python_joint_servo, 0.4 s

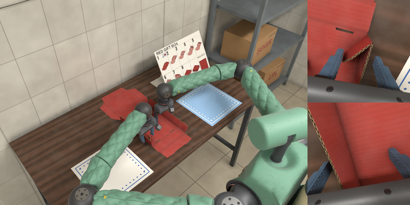R joints 95 37 -94 109 -87 89 -107, 726 -81 16, 0 -2 -100, 3 100 -2, 109. L joints 92 45 -87 118 95 -88 72, 664 108 46, -1 -11 -99, 3 99 -11, 57. Torso joints 456. Base. Camera -81 777 1214, 53 -51 -68, -70 -72 0
right.servo_j([1.661, 0.645, -1.637, 1.896, -1.524, 1.555, -1.862])
right.gripper.move(0.109)
left.servo_j([1.613, 0.781, -1.515, 2.060, 1.666, -1.530, 1.248])
left.gripper.move(0.057)
torso.move(0.456)
base.move(0.000, 0.000, 0.000)

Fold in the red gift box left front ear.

right.servo_j([1.661, 0.633, -1.652, 1.892, -1.535, 1.569, -1.854])
right.gripper.move(0.110)
left.servo_j([1.612, 0.783, -1.514, 2.058, 1.667, -1.530, 1.244])
left.gripper.move(0.051)
